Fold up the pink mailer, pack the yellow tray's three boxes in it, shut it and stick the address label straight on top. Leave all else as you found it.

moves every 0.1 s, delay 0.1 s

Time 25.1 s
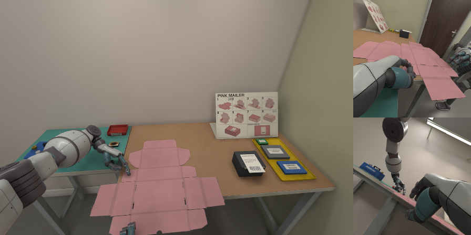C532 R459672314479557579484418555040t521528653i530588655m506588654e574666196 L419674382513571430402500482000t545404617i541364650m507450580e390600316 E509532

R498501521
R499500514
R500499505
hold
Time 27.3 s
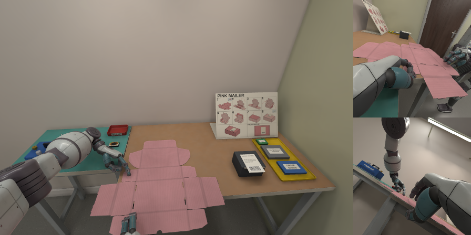C532 R458672322479557579484418555040t521528653i530588655m506588654e571667202 L419676383515571431402503482000t545404617i542363650m508450580e393601318 E509532

R500495502t500503500m500499500e501501503 Li492502501
R500489502t500508498i500496499m500498499e501501503
R500484503t500501500i500499500m500499500e499500502
R500480504i500501500e497500502 Li491502500
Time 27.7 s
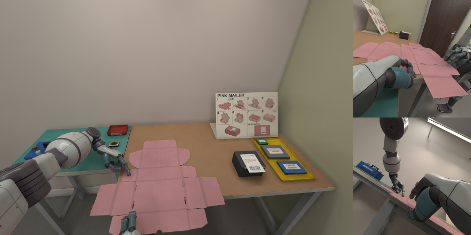C532 R458669322479557579484418555033t522532653i530585654m506586654e572667202 L419676383515571431402504482000t545404617i542363650m508450580e392601317 E509532

R500473505t500497501e496501505
R500468507t500498500e496501508 L501507500
R499461510e494501513 Li491503501m500499501
R499456513e492501518
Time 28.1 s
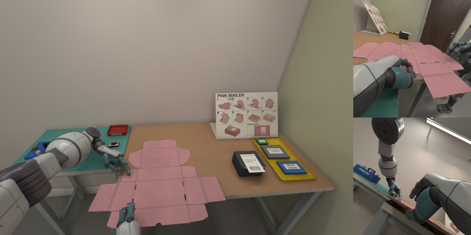C532 R457654325479557579484418555039t522527653i530586654m506586654e570667206 L419676383515571431402504482000t545404617i541363649m508450580e393601318 E509532

R499457515498500500500t499502500e491501524 Li491504502
R499460518496500499500t499503500e489500531
R498463522492501498500t499504500e485499541
R497465528488501497500t500505499
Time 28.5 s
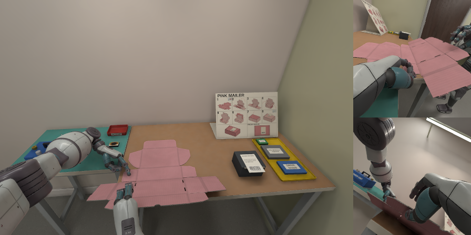C532 R457637333480563575484422561039t521527654i530586654m506586654e564667220 L419676383516571431402504482000t545404617i541363649m508450580e393601318 E509532

R497467532487500497500t500505499 Li491505502
R497471535487500497500t500505499
R496475537486500496500e474485558 Li490505502
R496478539485500496500t500504499e473481559
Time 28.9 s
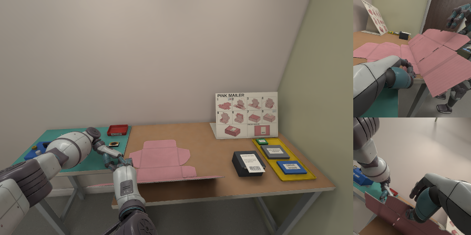C532 R456626344483576563480435573037t521529653i530586654m506586654e556665237 L419676383516570431402504482000t545404617i541363649m508450580e393601318 E509532

R496482540485500496500e480476560
R495485539486500496500e495467568
R496488541487500496500e506459572 Lm499500500
R496492544486500497500t501503500e509455568 Li491505502
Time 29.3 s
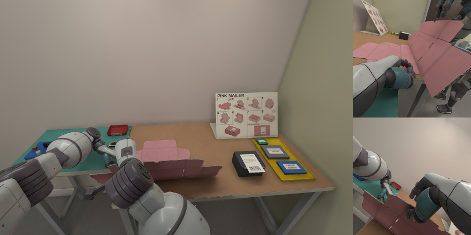C532 R454619360488588545476453585036t521530653i530586654m506586654e549654265 L419676383516570431402505482000t545404617i540363650m508449581e394602318 E509532

R496497545487500497500e513452562
R496500545490500498500e517449556 Li491505501
R496503545491500498500t501501500e512455544 Lm501501500
R496505545491500498500t501500500e505458537
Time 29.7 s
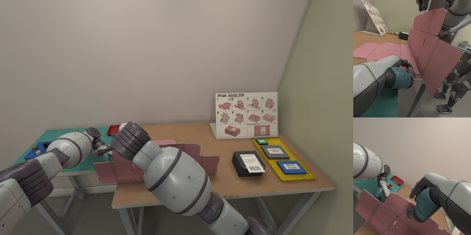C532 R452618378493595529475470592034t521533653i530586654m506586654e554633293 L419676383516570431402505482000t545404617i540364650m507450581e394602318 E509532

R496506542493500499500t501499500e507459533
R497507538495500500500e506464526
R497510535496500500500t501499500e503469520 Li492505502m500500499
R497514533497499500500e504469518
